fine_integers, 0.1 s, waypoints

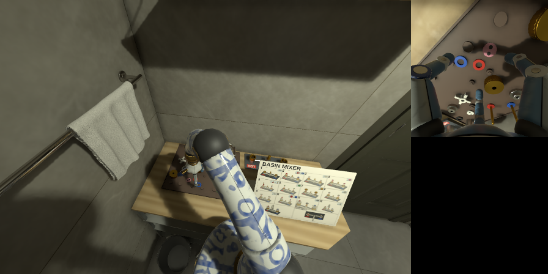R 449 310 53, -1 0 -100, 93 37 -1, 101, tips 0 -58 146, 51 29 147, -51 29 147. Base. Camera 20 166 835, 70 13 -71, 18 -98 0
44882,31000,5336,-17533,-25978,64,10107,0,-5832,14647,5064,2936,14672,-5094,2926,14666,0,0,0

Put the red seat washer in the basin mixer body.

44835,31092,5338,-17353,-26112,96,10136,0,-5859,14646,5096,2945,14671,-5132,2935,14663,0,9,10
